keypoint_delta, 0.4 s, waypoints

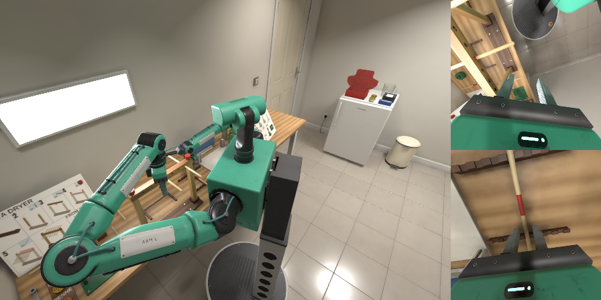R -259 974 1082, 0 100 0, -66 0 -76, 29. L -255 594 574, 0 100 -1, 32 -1 -95, 50. Base. Camera 1865, -1 59 81, 100 2 0

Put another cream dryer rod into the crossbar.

R500519500499500501499500501 L500500500500499500500499500 B500500500
